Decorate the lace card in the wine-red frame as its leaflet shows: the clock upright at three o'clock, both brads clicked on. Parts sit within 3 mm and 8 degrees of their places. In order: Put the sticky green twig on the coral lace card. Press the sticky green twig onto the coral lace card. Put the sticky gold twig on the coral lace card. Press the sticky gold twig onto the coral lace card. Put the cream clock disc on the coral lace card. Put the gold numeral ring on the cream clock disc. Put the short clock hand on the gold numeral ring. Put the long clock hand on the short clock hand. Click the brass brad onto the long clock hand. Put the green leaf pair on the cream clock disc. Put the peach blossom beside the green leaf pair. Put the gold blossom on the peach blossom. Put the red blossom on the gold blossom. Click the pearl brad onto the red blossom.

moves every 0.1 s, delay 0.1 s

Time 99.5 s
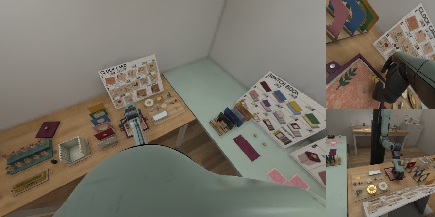C556 R448704371514598514447495585020t522529629i523584631m508552590r487548579e490664261

R490501504499499514500
R493503503500499511500
R497506501500500506500
R499507500
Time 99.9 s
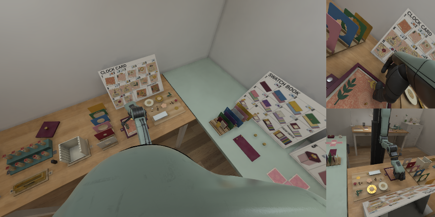C556 R443704373494599513448485584020t522529629i523584631m508552590r487548579e492664261

R500505500
R500504500
R500504500
R499504500
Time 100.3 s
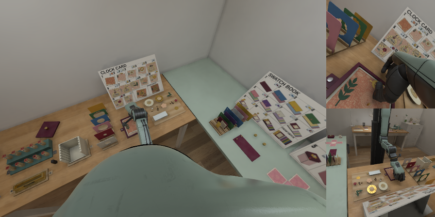C556 R442707373492599513448484584020t522529629i523584631m508552590r487548579e492664261

R499504500
hold
R500503501t501499501
hold
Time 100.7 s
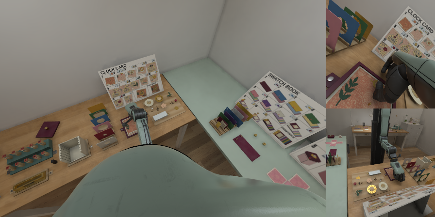C556 R442708373492599513448485584019t522530628i523584631m508552590r487548579e492664261

hold
hold
R500500500t501499502
R500497500
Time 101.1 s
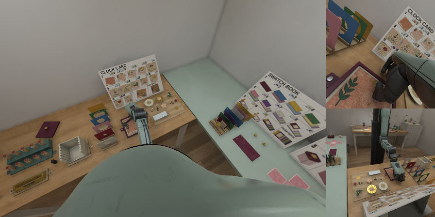C556 R442708373492599513448485584020t522530628i523584631m508552590r487548579e492664261

R502493498
R505488496
R509488492t499500499
R512489491t499501499
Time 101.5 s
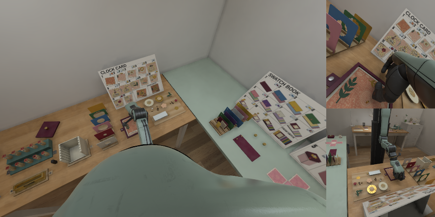C556 R444704372492599514448484584021t523529630i523584631m508552590r487548579e492665260

R509494493
R503498498
hold
hold
